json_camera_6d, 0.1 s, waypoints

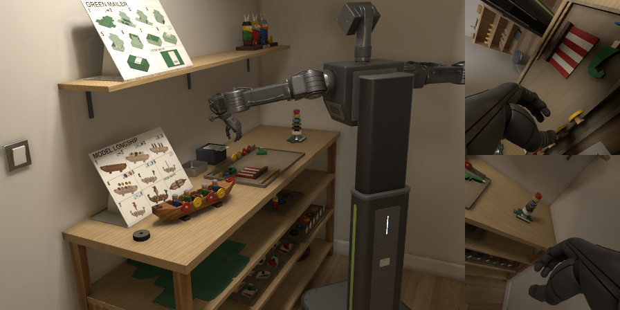R 725 -255 2284, 4 95 30, -56 -23 80, 19, tips 12 24 105, 20 55 105, 5 55 105, -9 34 56, -18 33 50. L 1 -81 2206, -6 73 68, -91 -33 27, 20, tips 13 -23 104, 20 -55 105, 6 -55 105, -9 -34 55, -18 -33 50. Base. Camera 1574, -4 -95 -30
{"right": {"position": [0.725, -0.255, 2.284], "rotation": [-0.829, 0.202, -0.521, -0.557, -0.230, 0.798], "gripper": 0.019, "thumb": [0.012, 0.024, 0.105], "index": [0.020, 0.055, 0.105], "middle": [0.005, 0.055, 0.105], "ring": [-0.009, 0.034, 0.056], "little": [-0.018, 0.033, 0.050]}, "left": {"position": [0.001, -0.081, 2.206], "rotation": [-0.416, 0.596, -0.687, -0.907, -0.326, 0.267], "gripper": 0.020, "thumb": [0.013, -0.023, 0.104], "index": [0.020, -0.055, 0.105], "middle": [0.006, -0.055, 0.105], "ring": [-0.009, -0.034, 0.055], "little": [-0.018, -0.033, 0.050]}, "base": [0.000, 0.000, 0.000]}

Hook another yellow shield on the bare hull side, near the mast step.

{"right": {"position": [0.725, -0.255, 2.282], "rotation": [-0.833, 0.202, -0.516, -0.552, -0.231, 0.801], "gripper": 0.019, "thumb": [0.012, 0.024, 0.104], "index": [0.020, 0.056, 0.105], "middle": [0.005, 0.055, 0.105], "ring": [-0.009, 0.034, 0.055], "little": [-0.018, 0.033, 0.048]}, "left": {"position": [0.001, -0.080, 2.205], "rotation": [-0.411, 0.597, -0.689, -0.909, -0.324, 0.262], "gripper": 0.019, "thumb": [0.013, -0.023, 0.104], "index": [0.020, -0.055, 0.105], "middle": [0.006, -0.055, 0.105], "ring": [-0.009, -0.034, 0.055], "little": [-0.018, -0.033, 0.050]}, "base": [0.014, -0.020, -0.034]}
